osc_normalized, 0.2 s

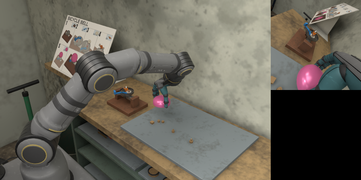R 534 -21 82, 0 0 -100, 28 96 0, 60, tips 13 4 105, 18 76 106, 3 77 105. Base. Camera -153 -652 634, 58 66 -48, 74 -68 -3

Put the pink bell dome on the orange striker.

[-0.023, 0.131, 0.081, -0.002, -0.003, 0.209, -0.13, 0.000, 0.000, 0.000, 0.000, 0.000, 0.000, 0.000, 0.000, 0.000, 0.000, 0.000, 0.000]
